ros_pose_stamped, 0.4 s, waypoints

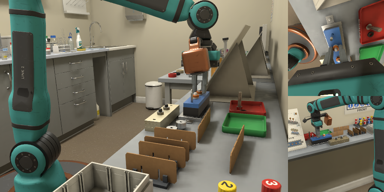R 494 392 68, 3 -7 -100, 92 39 0, 19. Camera 952 -253 244, -73 65 -24, 67 74 -4
pose: {position: {x: 0.4944, y: 0.3924, z: 0.0685}, orientation: {x: 0.553, y: 0.832, z: -0.021, w: 0.029}}
gripper: {position: 0.0190}

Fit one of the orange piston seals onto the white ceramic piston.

pose: {position: {x: 0.4944, y: 0.3923, z: 0.0679}, orientation: {x: 0.551, y: 0.833, z: -0.019, w: 0.028}}
gripper: {position: 0.0302}
